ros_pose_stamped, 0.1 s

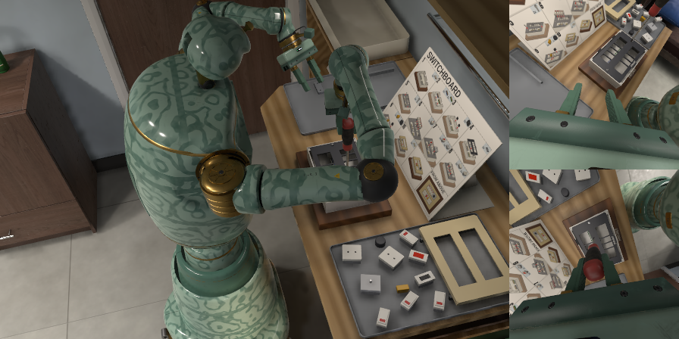R 418 -67 283, 1 1 -100, -98 21 -1, 28. L 407 216 216, 31 -59 -74, -88 -47 0, 44. Base. Camera 85 -1005 1242, 6 67 -74, 97 -21 -11
right_pose: {position: {x: 0.4184, y: -0.0667, z: 0.2826}, orientation: {x: -0.627, y: 0.779, z: 0.002, w: 0.007}}
right_gripper: {position: 0.0284}
left_pose: {position: {x: 0.4072, y: 0.2161, z: 0.2164}, orientation: {x: 0.799, y: -0.482, z: 0.308, w: 0.185}}
left_gripper: {position: 0.0443}
base: {forward: 0.0000, left: 0.0000, turn_left: 0.000}

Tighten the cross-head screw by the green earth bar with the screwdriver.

right_pose: {position: {x: 0.4174, y: -0.1003, z: 0.2804}, orientation: {x: -0.774, y: 0.633, z: 0.002, w: 0.003}}
right_gripper: {position: 0.0186}
left_pose: {position: {x: 0.4070, y: 0.2161, z: 0.2161}, orientation: {x: 0.799, y: -0.482, z: 0.307, w: 0.185}}
base: {forward: 0.0002, left: -0.0002, turn_left: 0.000}
